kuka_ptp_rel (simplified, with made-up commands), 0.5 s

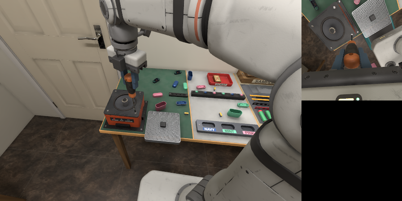R joints -44 -1 101 0 81 -110, 347 279 273, 0 0 -100, -44 -90 0, 31. Torso joints 352. Base. Head 8 48. Camera 1 161 579, 66 9 -74, 14 -99 0

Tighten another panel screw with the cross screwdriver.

PTP_REL {A1 0.13, A2 -0.17, A3 0.92, A4 -0.16, A5 -0.76, A6 -49.41}
GRIP(21.6)
